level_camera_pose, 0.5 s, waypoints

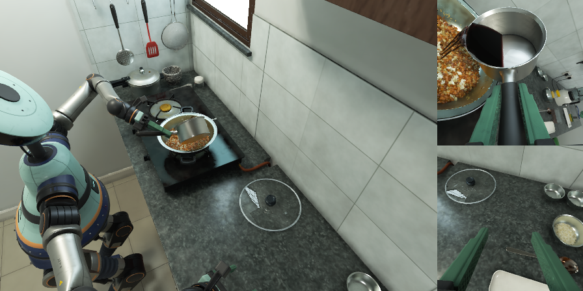R 60 725 240, 57 68 46, 63 -1 -78, 66. L -202 739 803, 87 42 -24, 26 -82 -51, 25. Camera 997, 0 71 71, 100 0 0
R515681310557568546563499422066 L449685451587542476526418449025

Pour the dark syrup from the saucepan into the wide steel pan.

L449684451589539475523416451000
